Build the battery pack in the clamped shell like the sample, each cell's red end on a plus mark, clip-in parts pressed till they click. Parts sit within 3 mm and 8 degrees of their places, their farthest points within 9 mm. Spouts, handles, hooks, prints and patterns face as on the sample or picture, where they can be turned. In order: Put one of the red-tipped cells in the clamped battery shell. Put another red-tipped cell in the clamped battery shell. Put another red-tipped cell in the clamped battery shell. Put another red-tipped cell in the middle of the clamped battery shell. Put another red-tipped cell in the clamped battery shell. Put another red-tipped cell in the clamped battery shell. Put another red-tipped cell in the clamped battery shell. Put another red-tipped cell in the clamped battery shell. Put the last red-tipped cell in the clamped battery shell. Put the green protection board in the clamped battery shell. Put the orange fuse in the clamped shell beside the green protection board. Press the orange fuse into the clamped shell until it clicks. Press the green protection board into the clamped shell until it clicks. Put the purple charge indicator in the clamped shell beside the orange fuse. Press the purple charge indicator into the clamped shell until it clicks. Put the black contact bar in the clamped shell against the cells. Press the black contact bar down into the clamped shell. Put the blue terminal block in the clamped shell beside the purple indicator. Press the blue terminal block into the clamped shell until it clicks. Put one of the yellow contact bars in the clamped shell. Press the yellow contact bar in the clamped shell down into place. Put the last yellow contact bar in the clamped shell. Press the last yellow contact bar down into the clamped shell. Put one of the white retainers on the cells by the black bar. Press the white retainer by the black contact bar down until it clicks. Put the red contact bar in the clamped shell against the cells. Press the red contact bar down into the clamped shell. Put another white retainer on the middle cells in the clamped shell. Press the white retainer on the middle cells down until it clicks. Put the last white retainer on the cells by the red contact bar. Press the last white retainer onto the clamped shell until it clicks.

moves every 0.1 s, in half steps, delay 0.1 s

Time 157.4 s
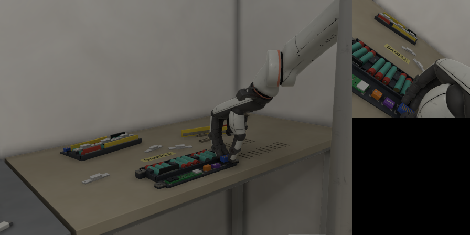C512 R532581492494599508440490579012t521547677i534582678m509581678r486559584l469558576e601473382

hold
hold
R502502499500496500500
R500506500502492499500
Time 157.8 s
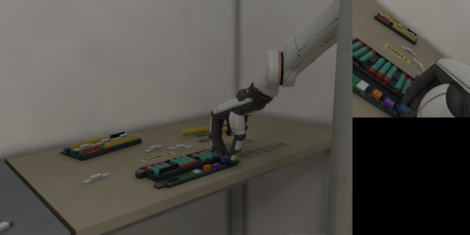C512 R532581492494599509439489579012t521547677i534582678m509581678r486559584l469558576e601473382

R501508502
R502508501
R502506499
R502506499
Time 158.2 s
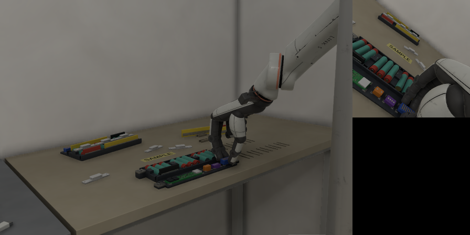C512 R532583493494599509437489577012t521548677i534582678m509581678r486559584l469558576e600473383

hold
hold
Ri500498500
R501500498t500503499i500499500m500499499
